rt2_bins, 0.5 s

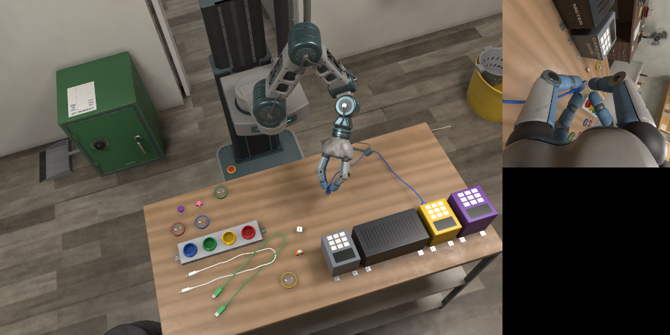R 525 134 928, 66 -46 -60, -5 -82 57, 24, tips 0 -23 157, 18 0 155, 0 19 156, -23 0 157. Base. Camera 1169 -155 2186, -53 4 -84, 26 96 -12

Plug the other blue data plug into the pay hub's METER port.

0 146 173 133 129 128 198 221 128 128 128 128 128 128 128 128 128 129 127 128 128 128 128
